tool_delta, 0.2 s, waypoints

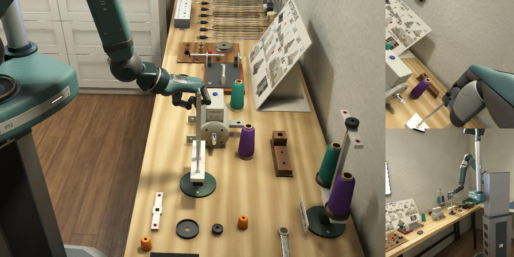R 16 630 923, 32 94 8, 94 -33 13, 0, tips 21 44 80, 18 46 124, 6 44 75. Base. Camera 848, 0 60 80, 100 0 0

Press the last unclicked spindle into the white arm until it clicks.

R496502492500500501500t500500500i500502501m500500500 B500500500
